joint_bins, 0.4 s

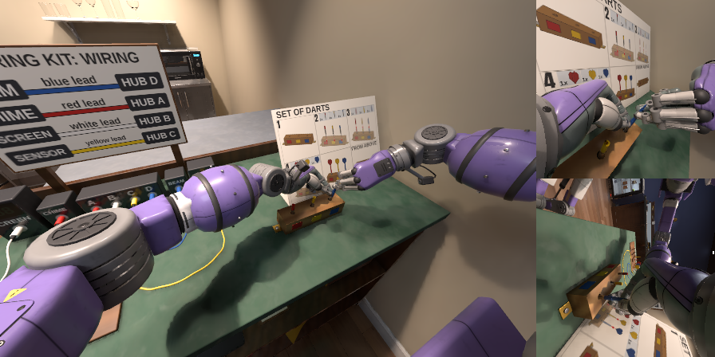R joints 144 97 -124 98 146 -64 -141, 439 -370 107, 68 28 -67, -32 94 7, 0, tips 15 38 124, 16 53 125, 7 44 66, -10 41 58. L joints 102 -11 -93 62 94 -22 48, 454 -359 77, -46 -67 -58, -83 56 0, 0, tips 12 -44 124, 17 -51 125, 6 -44 67, -10 -41 60. Torso joints 416. Base. Head -24 38. Camera 170 -34 430, 72 -32 -62, -41 -91 0

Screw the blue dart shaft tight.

125 139 135 145 115 148 151 0 129 131 125 129 125 126 128 129 127 128 129 127 128 128 128 128 128 128 128 0 128 128 128 128 128 128 128 128 128 128 128 128 128 128 128 128 128 128
